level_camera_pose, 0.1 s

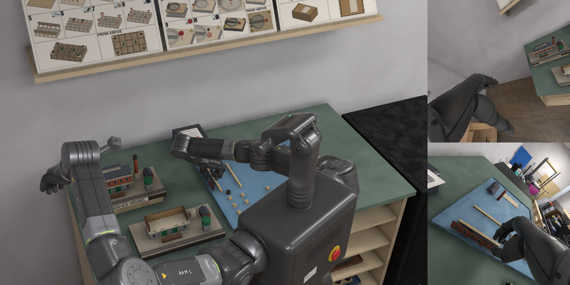R 10 1394 1631, 7 100 2, 93 -7 37, 14, tips 15 32 125, 24 61 125, 7 62 125, -10 40 66, -21 39 59. L -335 953 1034, 0 100 0, 71 0 -71, 96, tips 15 12 123, 21 -106 124, 4 -106 125, -13 -107 122, -28 -104 102. Base. Camera 1454, 1 60 80, 100 -1 0
R502848658507600502593493537014t500500500i500500500m500500500r500500500l500500500 L416738509500600500571500429096t500500500i500500500m500500500r500500500l500500500 B500500500

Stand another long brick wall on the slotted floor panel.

R502852658507600503593493537014r500500499l499500500
